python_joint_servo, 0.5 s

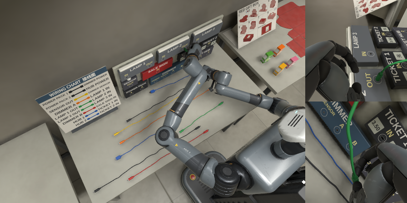R joints 15 36 -31 110 3 -66 34, 609 -211 86, 23 -18 -96, 97 16 20, 0, tips 16 35 107, 25 56 110, 6 45 63, -13 42 57. L joints 68 29 -55 93 39 -44 -17, 691 -121 326, 76 -8 -64, -7 98 -20, 9, tips 17 -29 107, 25 -64 109, 6 -44 75, -13 -40 67. Torso joints 641. Base. Camera 185 489 1279, 35 -25 -90, -58 -81 0
right.servo_j([0.257, 0.634, -0.535, 1.924, 0.052, -1.147, 0.590])
right.gripper.move(0.000)
right.move_thumb(0.016, 0.035, 0.107)
right.move_index(0.025, 0.056, 0.110)
right.move_middle(0.006, 0.045, 0.063)
right.move_ring(-0.013, 0.042, 0.057)
left.servo_j([1.186, 0.505, -0.953, 1.616, 0.681, -0.764, -0.295])
left.gripper.move(0.009)
left.move_thumb(0.017, -0.029, 0.107)
left.move_index(0.025, -0.064, 0.109)
left.move_middle(0.006, -0.044, 0.075)
left.move_ring(-0.013, -0.040, 0.067)
torso.move(0.641)
base.move(0.000, 0.000, 0.000)

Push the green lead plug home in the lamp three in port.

right.servo_j([0.217, 0.847, -0.481, 2.068, 0.207, -0.947, 0.336])
right.move_thumb(0.020, 0.049, 0.100)
right.move_index(0.024, 0.041, 0.100)
right.move_middle(0.006, 0.045, 0.064)
right.move_ring(-0.013, 0.042, 0.058)
left.move_thumb(0.017, -0.028, 0.107)
left.move_index(0.026, -0.064, 0.109)
left.move_ring(-0.013, -0.040, 0.066)
base.move(0.000, 0.000, 0.001)
